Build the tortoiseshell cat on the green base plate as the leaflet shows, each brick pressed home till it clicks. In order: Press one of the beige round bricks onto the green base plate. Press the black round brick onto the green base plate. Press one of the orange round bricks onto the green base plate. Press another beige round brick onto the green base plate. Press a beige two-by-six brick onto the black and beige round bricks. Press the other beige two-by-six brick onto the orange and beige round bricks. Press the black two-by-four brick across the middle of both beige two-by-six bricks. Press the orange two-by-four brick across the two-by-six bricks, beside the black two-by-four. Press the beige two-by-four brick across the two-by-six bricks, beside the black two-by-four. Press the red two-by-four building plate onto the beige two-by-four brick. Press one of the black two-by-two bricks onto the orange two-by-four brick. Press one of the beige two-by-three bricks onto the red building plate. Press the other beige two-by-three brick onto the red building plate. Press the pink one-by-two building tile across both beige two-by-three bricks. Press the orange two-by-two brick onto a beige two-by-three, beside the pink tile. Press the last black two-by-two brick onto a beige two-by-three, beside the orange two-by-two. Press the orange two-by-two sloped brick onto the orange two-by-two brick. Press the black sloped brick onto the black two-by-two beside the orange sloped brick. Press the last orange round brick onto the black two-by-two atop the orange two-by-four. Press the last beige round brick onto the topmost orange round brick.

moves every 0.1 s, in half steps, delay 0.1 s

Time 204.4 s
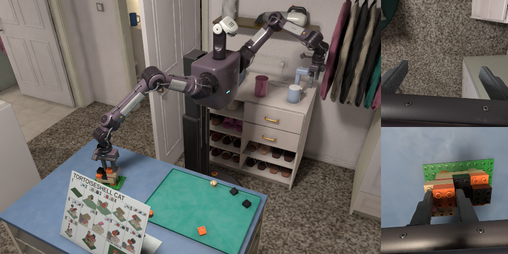C534 R391772558500600500403500524046e455663584 L675718671500600499559501581110e626644723

hold
hold
R499492498
R501478496
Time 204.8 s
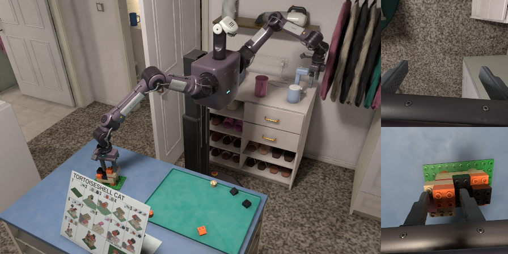C534 R391772557500600500403500524046e455663584 L675718671500600500559501581110e626644723

R512470493
R527468491502502501500
R552476484502504501500
R577490476500508500500
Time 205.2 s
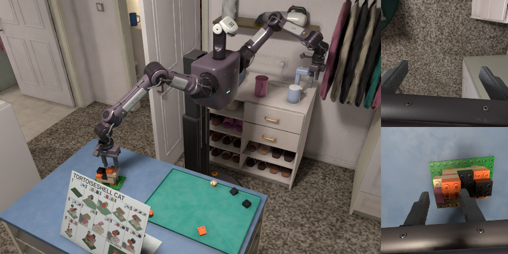C534 R397765556500600501403500525046e460656583 L675718671500600499559500581110e626644723

R595502473501510498500
R599508472501510498500
R601512473500510500500
R601514473500510500500
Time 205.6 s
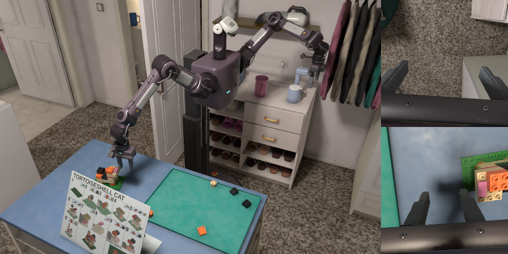C534 R416765551500600500405500532046e468649583 L675719671500600500559500581110e626644723

R602516471501510498500
R602516471501510498500
R601514473502512501500
R599514472502512501500
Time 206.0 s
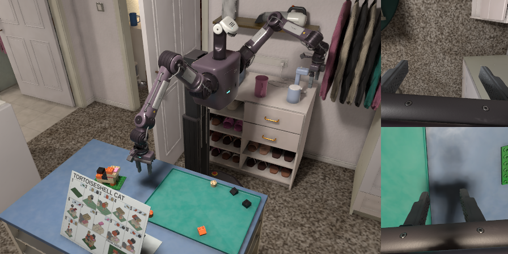C534 R442768545500600500409500541046e477643582 L675718671500600500559500581110e626644723

R600516470500512500500
R602516471500512500500
R601514473500512500500
R601514473500512500500
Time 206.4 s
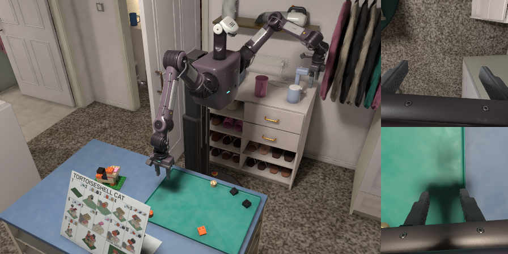C534 R462770540500600500412500548046e480642581 L675718671500600500559500581110e626644723

R602516471501514498500
R602516471501514498500e479504509
R602516471500512500500e456520508
R602514471500512500500e459528497
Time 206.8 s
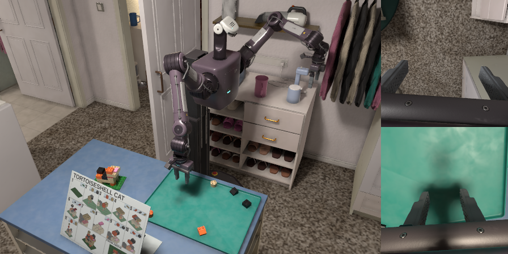C534 R488773534501600500418500558046e477646577 L675719671500600500559501581110e626644723

R601514468500512500500e484524483
R602514469500512500500
R604516471502510501500
R606514470500510500500
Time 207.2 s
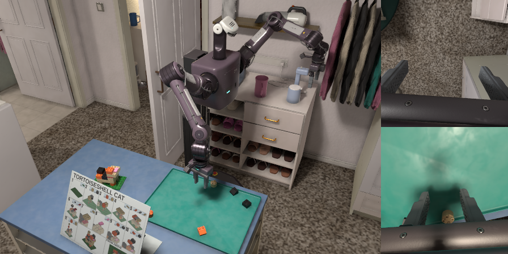C534 R507775529500600500424500565046e477653571 L675718671500600500559500581110e626644723

R606514470500512500500e530524467
R604514469500512500500e543522466
R604514469500510500500e552518469
R604514469500508500500e562512474
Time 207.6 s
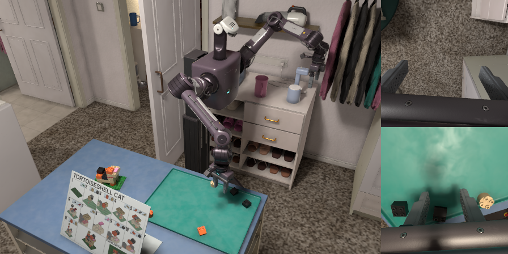C534 R530778523500600501430500571046e485662560 L675718671500600500559500581110e626644723

R599518472500508500500e568508480
R593522474499508498500e566506486
R577524478501506498500e555506491
R559526483501506498500
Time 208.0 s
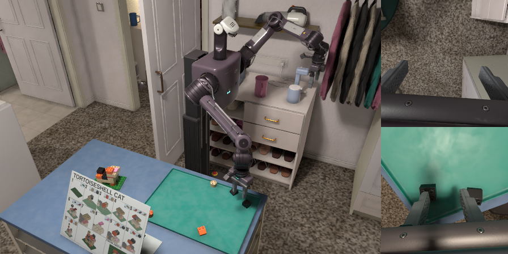C534 R551781518500600500434500575046e503667553 L675719671500600500559500581110e626644723

R539526488
R520524489
R508518494500500500500
hold
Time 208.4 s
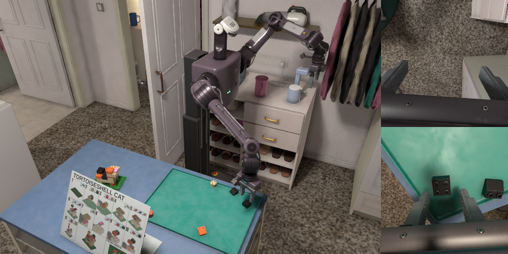C534 R558786516500600500436500577046e512671551 L675718671500600500559500581110e626644724

hold
R502510492
R501518490
R501520490500502500500
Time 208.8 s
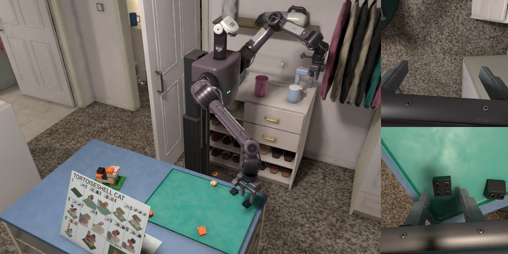C534 R558787516500600500436500577046e513672551 L675718671500600499559501581110e626644724

R501522488
R502526492
R503532497
R501528496
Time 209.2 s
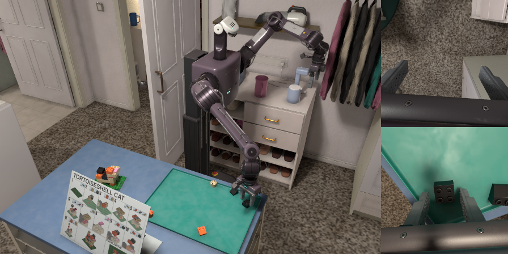C534 R558791515500600500436500577046e514674550 L675718671500600500559500581110e626644724

R502520494
R502512494
hold
hold
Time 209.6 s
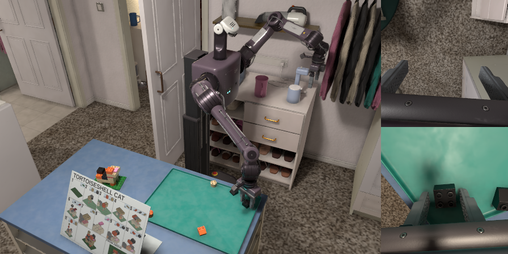C534 R558794515500600500436500577046e516676550 L675718671500600500559500581110e626644724

hold
R501504496500500500460
R501506496500500500460
R501506496499500502460
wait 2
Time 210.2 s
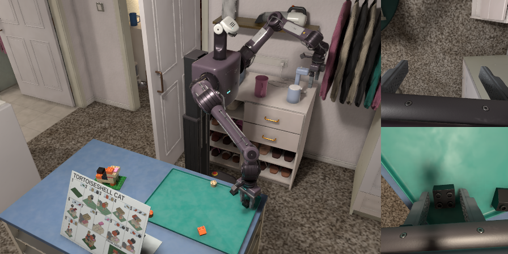C534 R558794515500600499436500577046e516676550 L675718671500600500559501581110e626644724

R501504496502500501461
hold
hold
hold
R489502501
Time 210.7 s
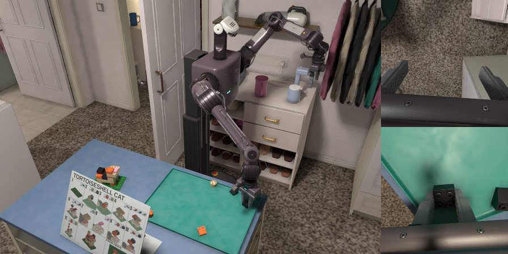C534 R558794515499600500436500577030e516676550 L675718671500600500559500581110e626644724

R471500506501498498500
R449494510501496498500
R434490514500494500500
R419488521499492502500
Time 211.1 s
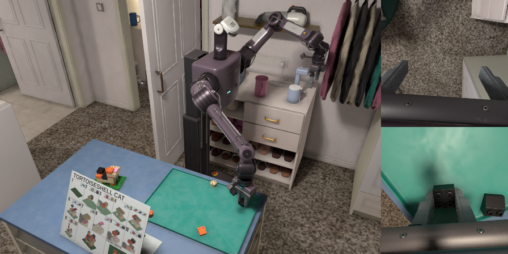C534 R552793517500600500435500576030e509674550 L675719671500600500559501581110e626644724

R410486524501492502500e407466528
R407486526502490501500e409464536
R409486526502490501500e417460543
R409486526502490501500e432450549
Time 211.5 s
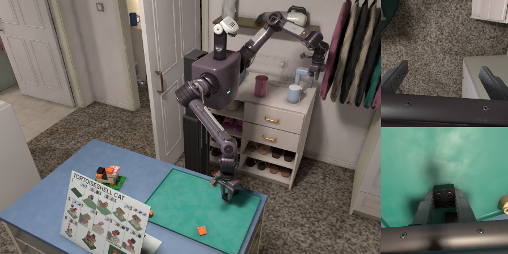C534 R532789523500600500430500571030e491669555 L675718671500600499559501581110e626644723

R408484524500490500500e451440555
R406484523500490500500e464432560
R406484523499488502500
R406484523501488502500
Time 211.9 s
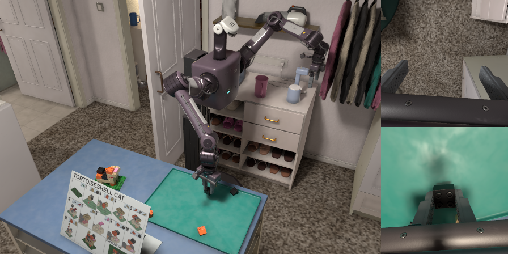C534 R511784529501600500424501565030e480659564 L675718671500600500559501581110e626644723

R406484523502488501500
R404484525500488500500
R404484525500488500500
R404484525502488501500
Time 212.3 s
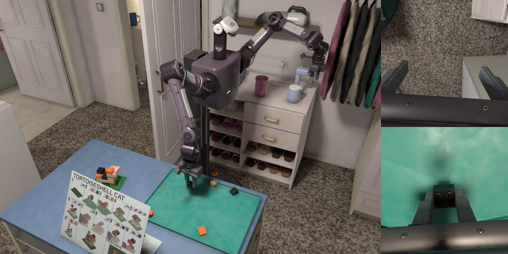C534 R490780536500600500418500558030e476650574 L675718671500600500559501581110e626644723

R404484523501488502500
R406484523499488502500
R406482523500488500500
R404482523500488500500e506470539
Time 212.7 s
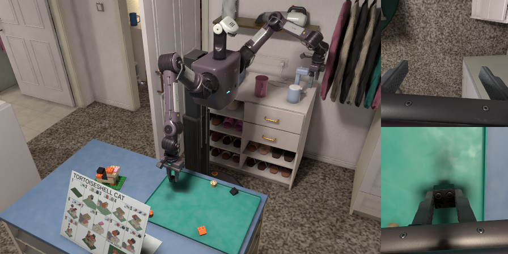C534 R468775542500600500413500550030e474645582 L675718671500600500559501581110e626644723

R404484525501488502500e505476533
R406484525501488502500e499482533
R406484525500490500500e496486530
R404484525500490500500e492490527
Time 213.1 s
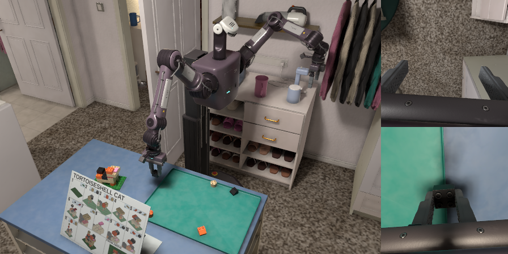C534 R447771549500600500409500542030e474642586 L675718671500600499559501581110e626644723

R404482525502488501500
R404484525502488501500
R404484525499490502500
R406484525499490502500
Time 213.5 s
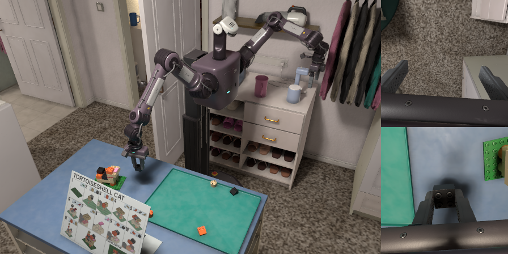C534 R423766556500600500406500533030e469645588 L675718671500600499559501581110e626644723

R406484525500490500500
R412488525502492501500
R419494521501494502500
R434502514499494502500
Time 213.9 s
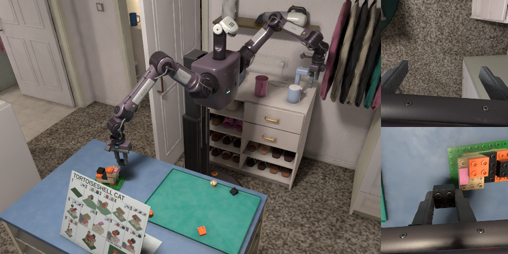C534 R403762562500600500404500526030e462650589 L675718671500600499559501581110e626644723

R449508510500496500500
R467514507
R483516501
R494512498
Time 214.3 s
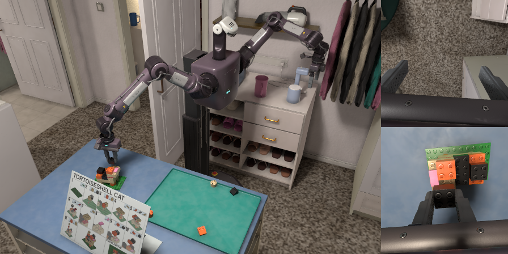C534 R394763565500600500403500524030e458654590 L675718671500600499559501581110e626644723

hold
hold
R499502496500498500500
hold
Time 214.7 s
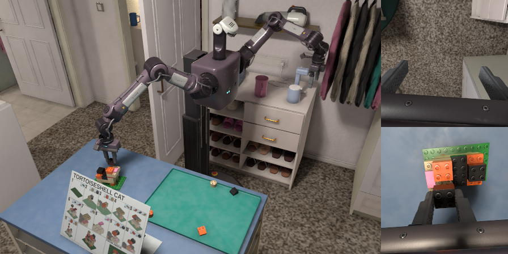C534 R393764565500600500403500524030e457654590 L675719671500600500559501581110e626644723

hold
R499508498
R498512499
R498520499
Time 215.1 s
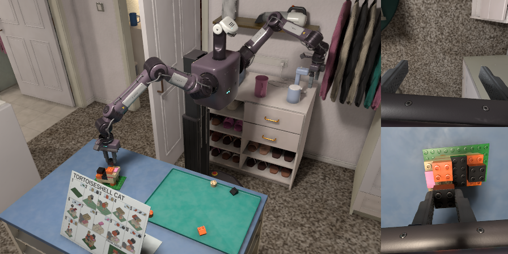C534 R393765565500600500403500523030e457655590 L675718671500600500559501581110e626644723

R499526498
R499526496
R501524496
R501518496
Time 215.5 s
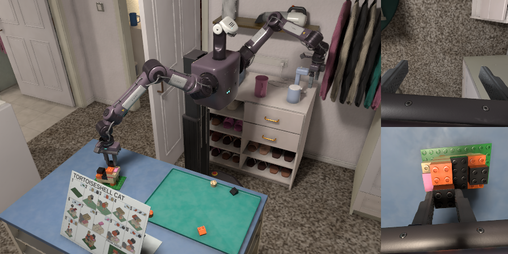C534 R392770565500600500403500523030e455658589 L675718671500600499559501581110e626644723

R501512496
R501510496
R501508496
hold
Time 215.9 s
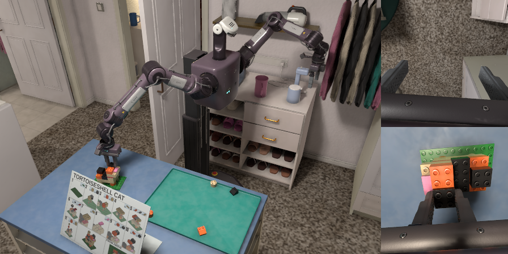C534 R393772565500600500403500523030e455659589 L675718671500600499559501581110e626644723

hold
R499506496500500500500
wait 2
R501510496
R501514496
R501518496
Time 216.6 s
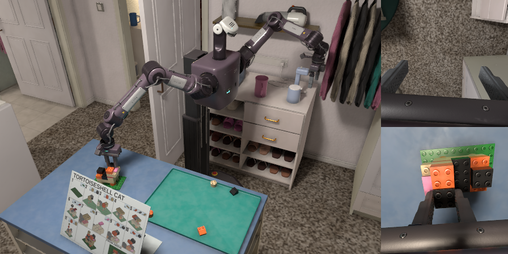C534 R393772565500600500403500523030e455659588 L675719671500600499559501581110e626644723

R501522496
R501522496
R501522496
hold
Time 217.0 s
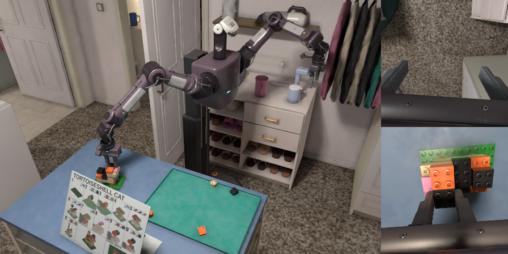C534 R393773565500600500403500523030e454660588 L675719671500600499559501581110e626644723

hold
R501514496
R501506496
R501504496
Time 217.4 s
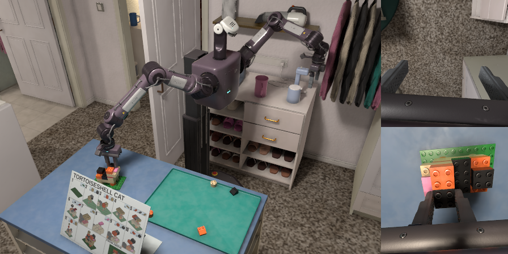C534 R393773565500600500403500523030e454659588 L675719671500600499559501581110e626644723

R501504496500500500500
hold
hold
R501504498500500500516
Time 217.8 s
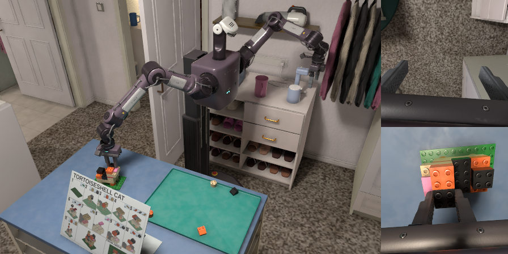C534 R393773565500600500403500523030e455659588 L675718671500600500559501581110e626644723

hold
hold
hold
R499500496
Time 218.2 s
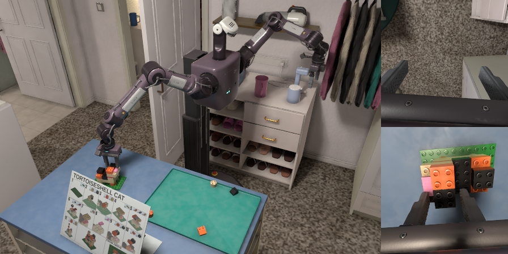C534 R393773565500600500403500523046e455659589 L675718671500600500559501581110e626644723

R499488496
R501476496
R510468488
R523468479500498500500
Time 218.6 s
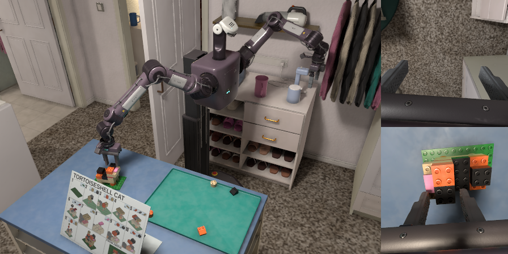C534 R394768565500600499403500523046e457656589 L675718671500600499559500581110e626644723

R542478462500494500500
R561488447500492500500
R571500439502490501500
R576508436502490501500
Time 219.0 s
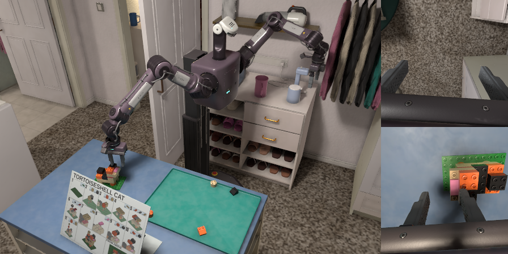C534 R406764555499600499402500518046e464650585 L675718671500600500559500581110e626644723

R579510435501490498500
R579510435501488498500
R577512435500488500500
R579512435500488500500
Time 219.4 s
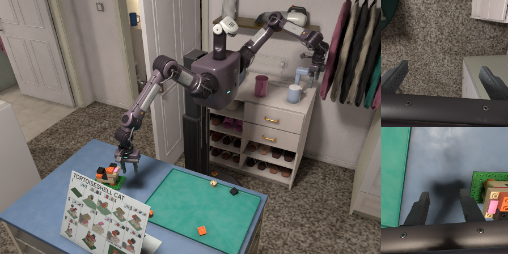C534 R422765543500600500401500510046e469649582 L675718671500600500559500581110e626644723

R579512435500488500500
R579512435500486500500
R577512435500486500500
R577512435500488500500
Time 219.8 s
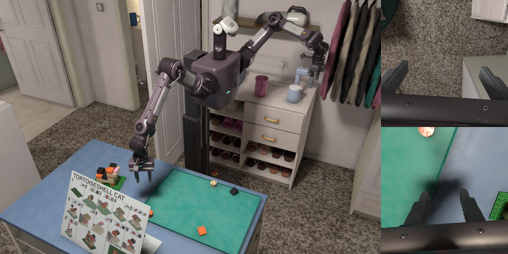C534 R442768527500600500400500499046e477649575 L675718671500600500559500581110e626644723

R577512433500488500500
R577512433500486500500
R579512433500486500500
R579512435500486500500
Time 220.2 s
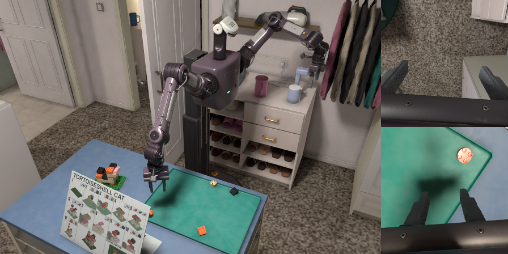C534 R459769513500600500401500489046e482653568 L675718671500600500559500581110e626644723

R579512433500488500500
R579512433500488500500
R577512433500486500500
R580514431500488500500
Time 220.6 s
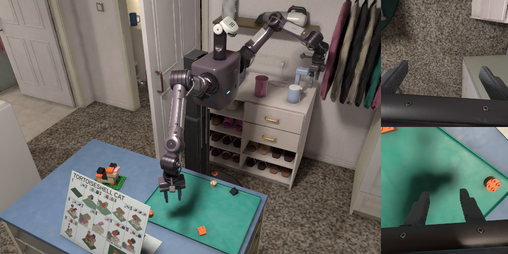C534 R474771501500600500402500481046e486657563 L675718671500600500559500581110e626644723

R580514431500488500500
R579514433500488500500
R574516436500490500500
R567520440500492500500
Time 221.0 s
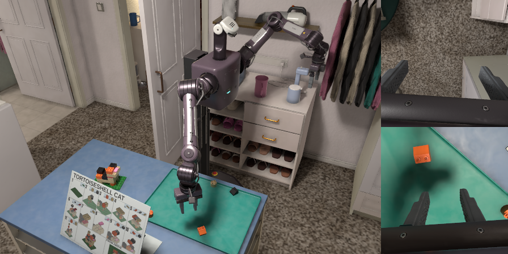C534 R493774486500600500404500472046e497668554 L675718671500600500559500581110e626644723

R555524451500494500500
R543526460500496500500
R527526472498496499500
R513524483
